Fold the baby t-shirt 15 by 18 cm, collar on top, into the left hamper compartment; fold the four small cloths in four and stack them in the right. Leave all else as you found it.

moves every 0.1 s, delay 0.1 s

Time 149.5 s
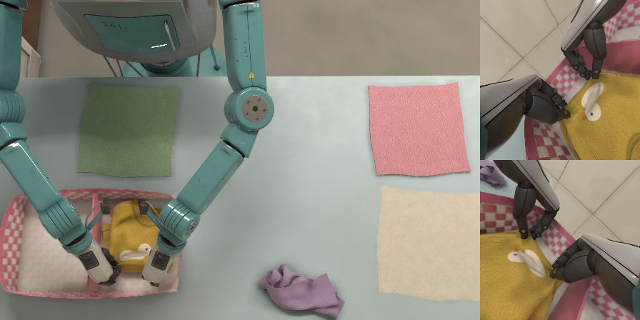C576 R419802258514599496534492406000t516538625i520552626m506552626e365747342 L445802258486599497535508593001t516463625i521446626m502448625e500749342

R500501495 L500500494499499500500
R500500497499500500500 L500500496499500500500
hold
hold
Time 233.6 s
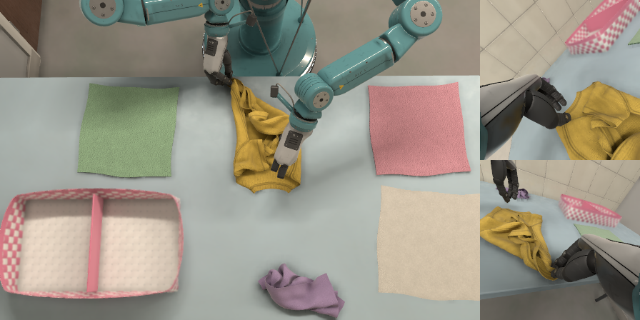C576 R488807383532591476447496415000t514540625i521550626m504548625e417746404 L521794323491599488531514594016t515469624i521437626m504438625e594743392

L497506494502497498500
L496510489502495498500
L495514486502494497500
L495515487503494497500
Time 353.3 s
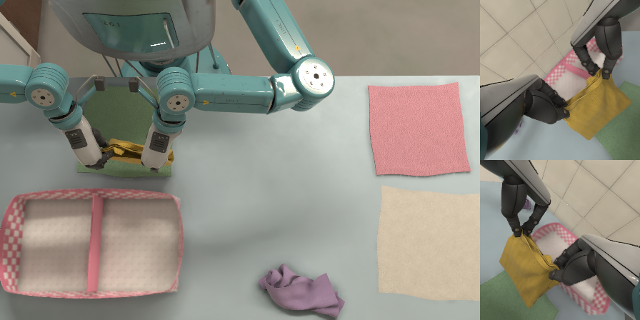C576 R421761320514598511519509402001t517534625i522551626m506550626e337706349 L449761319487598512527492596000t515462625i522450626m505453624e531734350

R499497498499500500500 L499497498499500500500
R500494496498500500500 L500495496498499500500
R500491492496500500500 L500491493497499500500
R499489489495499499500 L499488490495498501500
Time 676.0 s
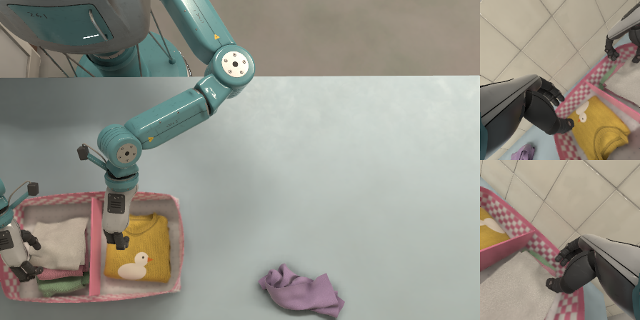C576 R376784263513597481516479404040t515519624i521574625m505574625e314743348 L432764280498599483509517598041t515481624i521425625m504425625e491736358

R496495497
R499499499
hold
hold
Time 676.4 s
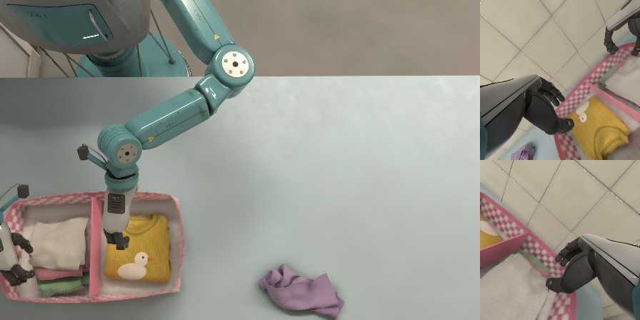C576 R375782262514597482516479404040t515519624i521574625m505574625e314742348 L432764280498599483509517598041t515481624i521425625m504425625e491736358

R502501500t500494500i500506500m500506500
R504501500502500500500t500489500i500511500m500511500
R507501499503500500500t500484500i500516500m500515500
R509500499504501500500t500482500i500517500m500517500
R510501499505502500500t500483500i500517500m500518500
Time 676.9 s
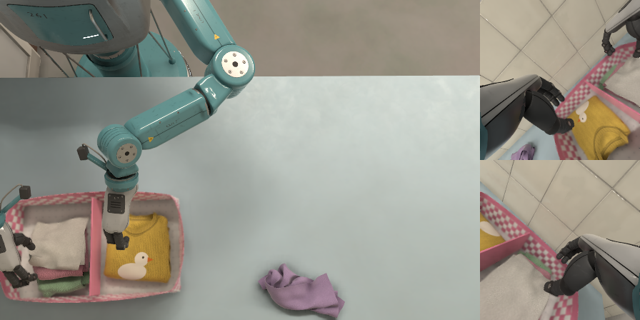C576 R376782262514598484516482403060t515510625i521585626m505585625e316742347 L432764280498599483509517598041t515481624i521425625m504425625e491736358

R511501499505501500500t500484498i500512499m500516500
R511502499505501500500i500508499
R510503500505501500500i500504499
R509505500504501500500
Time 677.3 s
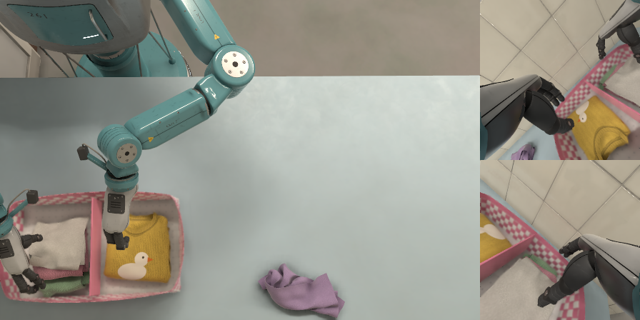C576 R381783261514599491514489402096t515490623i521601626m504605625e324740346 L432764280498599483509517598041t515481624i521425625m504425625e491736358

R508506499503501500500
R507509499503501500500
R507512499503501499500
R506515499503502499500
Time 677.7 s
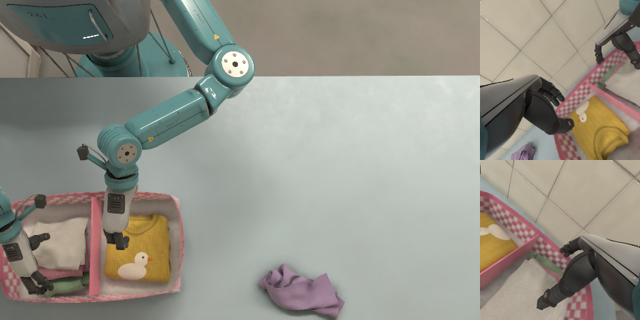C576 R385786261514599497513495401096t515488623i522606624m504606625e332740346 L432764280498599483509517598041t515481624i521425625m504425625e491736358

R506515499503501499500
R506515499503501499500
R505513499
R503510499501501500500e511496501
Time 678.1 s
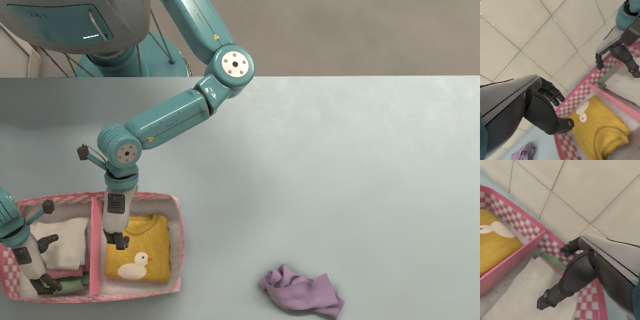C576 R387792261515599501511499401096t515488623i522606624m504606625e337740346 L432764280498599483509517598041t515481624i521425625m504425625e491736358

R502507499501500500500e508495500
Re504497500
hold
hold
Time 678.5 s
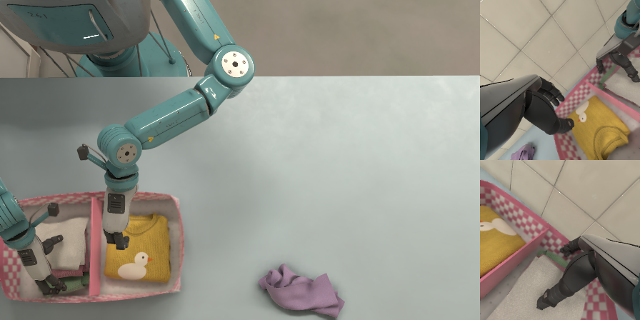C576 R388795261515599502511501401096t515488623i522606624m504606625e341739346 L432764280498599483509517598041t515481624i521425625m504425625e491736358

hold
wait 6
R500501500
R500503500
R500505500
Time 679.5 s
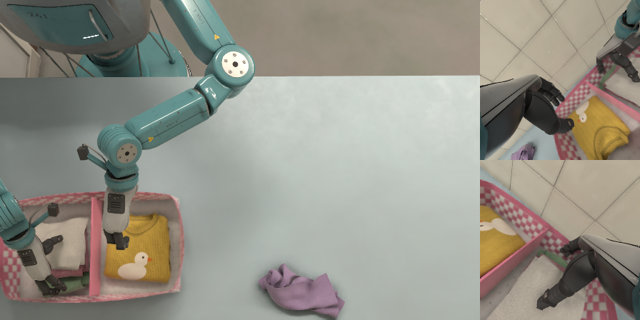C576 R388795261515599502511501401096t515488623i522606624m504606625e341739347 L432764280498599483509517598041t515481624i521425625m504425625e491736358

R500505500500501500500
R500505500
R500506500
R499506500
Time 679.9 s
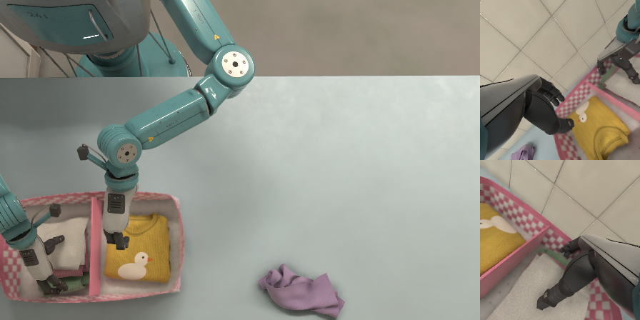C576 R388797261515599502510501401096t515488623i522606624m504606625e342740347 L432764280498599483509517598041t515481624i521425625m504425625e491736358

R500506500
R500506500
R500506500
R500506500
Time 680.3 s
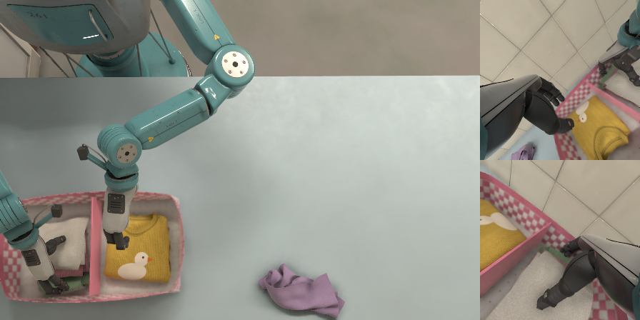C576 R388800261515599502510501401096t515488623i522606624m504606625e344741348 L432764280498599483509517598041t515481624i521425625m504425625e491736358

R500506500
R500506500
R500506500
R500506500
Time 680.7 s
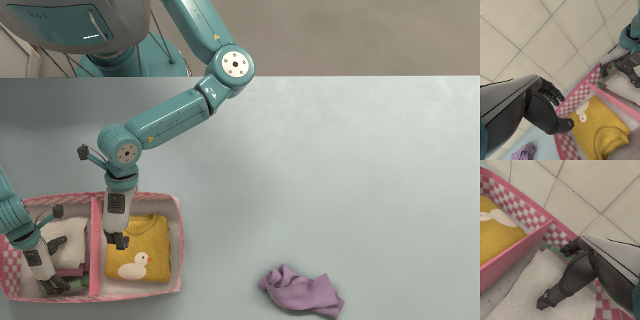C576 R388803261515599502510501401096t515488623i522606624m504606625e346742348 L432764280498599483509517598041t515481624i521425625m504425625e491736358

R500506500
R500506500
R500500500
R500498499500500500500
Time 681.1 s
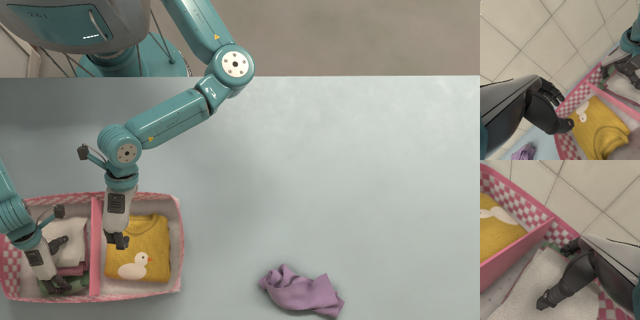C576 R388804261516599503510501401096t515487622i522606624m504606625e348742349 L432764280498599483509517598041t515481624i521425625m504425625e491736358

hold
Rt500502500
hold
Rt500503500
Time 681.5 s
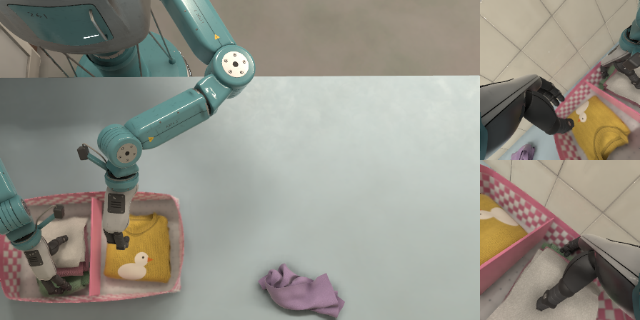C576 R388803261516599503510501401096t516487622i522606624m504606625e348741349 L432764280498599483509517598041t515481624i521425625m504425625e491736358

Rt500504500
R500501500t500505501
hold
Rt499503501
